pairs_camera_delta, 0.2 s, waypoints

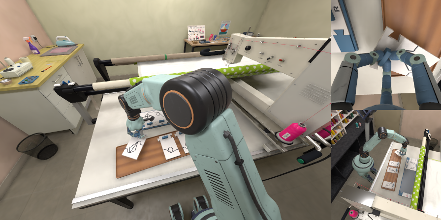R -158 146 650, -1 75 66, -27 64 -72, 10, tips 0 -13 143, 10 9 143, -10 8 144. Base. Head -14 44. Camera 630, 0 -72 -70

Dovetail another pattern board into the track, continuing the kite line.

position x=+70 y=-39 z=+37 rotation rx=+0.4 ry=+35.6 rz=+33.3 grip=+6 thumb thumb_x=+0 thumb_y=+21 thumb_z=-13 index index_x=-27 index_y=-19 index_z=-25 middle middle_x=+27 middle_y=-18 middle_z=-25 | base forward=+0 left=+0 turn_left=+0.0
